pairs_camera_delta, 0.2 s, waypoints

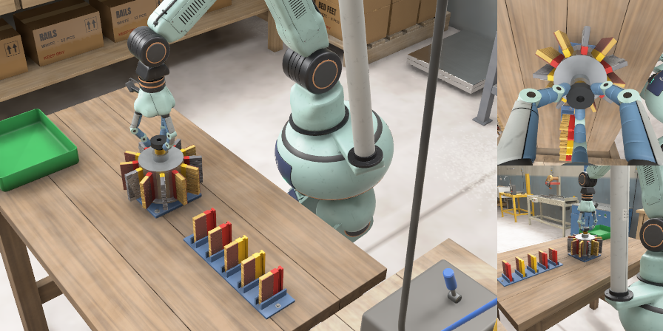R -219 -62 1673, 1 80 60, 97 -16 20, 37, tips 0 -25 146, 22 14 146, -24 14 147. Base. Camera 1120, 0 -80 -60

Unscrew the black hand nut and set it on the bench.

rotation rx=+0.1 ry=-3.6 rz=-2.6 grip=-15 thumb thumb_x=+0 thumb_y=+14 thumb_z=-5 index index_x=-15 index_y=-10 index_z=-7 middle middle_x=+17 middle_y=-10 middle_z=-7 | base forward=+0 left=+0 turn_left=+0.0
